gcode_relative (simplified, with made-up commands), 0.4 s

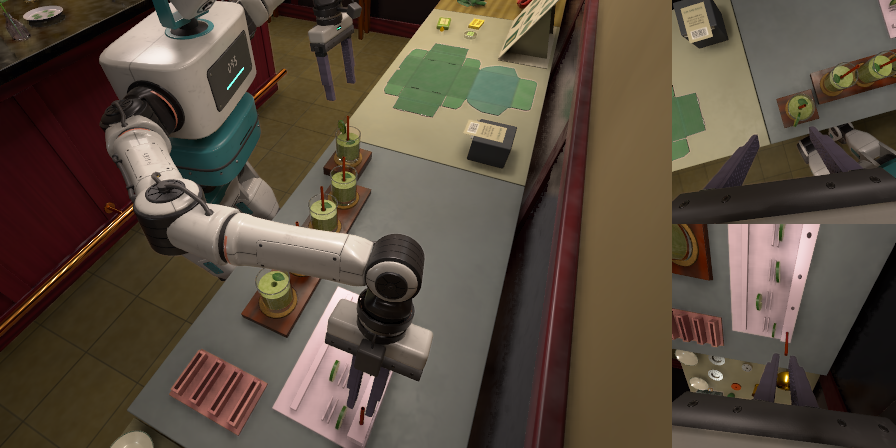R 552 -573 160, -6 -33 -94, 98 -18 0, 18. L 354 186 223, 16 -6 -98, -35 -94 0, 92. Camera 563 -727 760, -16 62 -77, 97 22 -3

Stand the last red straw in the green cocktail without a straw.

T1 G91 G1 X0.6 Y-3.7 Z-3.5
